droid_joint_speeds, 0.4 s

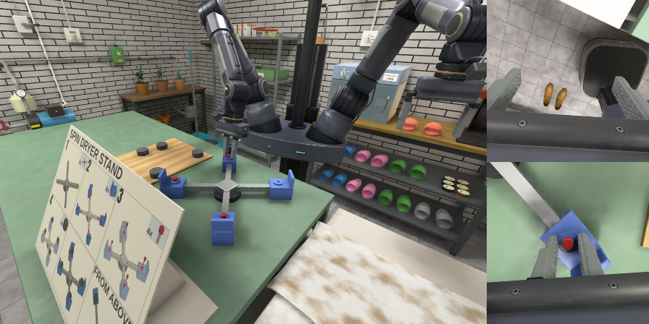R joints 5 26 19 126 -58 39 71, 386 -168 887, 17 -4 -98, -20 -98 1, 24. L joints 0 1 -16 99 -20 75 -13, 361 384 1067, 0 0 -100, 0 -100 0, 110. Torso joints 504. Base. Camera 1032 157 1250, -81 -34 -48, -39 92 2

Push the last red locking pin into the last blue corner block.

[0.00, 0.00, -0.01, 0.00, -0.01, -0.01, 0.00, 0.79, 0.00, 0.00, 0.00, 0.00, 0.00, 0.00, 0.00, 0.00, 0.000, 0.000, 0.000, 0.000]
